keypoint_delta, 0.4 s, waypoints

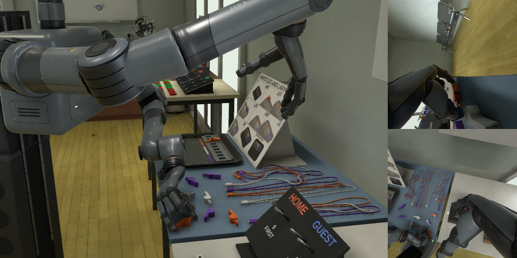R 146 173 825, -57 75 35, 79 61 0, 96, tips 17 -13 122, 29 106 123, 6 107 125, -18 107 121. L -29 538 933, 54 71 -46, 55 11 83, 40, tips 17 -8 124, 27 -85 125, 6 -44 71, -13 -40 63. Base. Camera 558, 0 30 95, 100 1 0

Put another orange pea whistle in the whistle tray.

R500500500t500500500i500500500m500500500r500500500 L519461506497504508508505512t501499500i500501500m500500500r500500500 B500500500
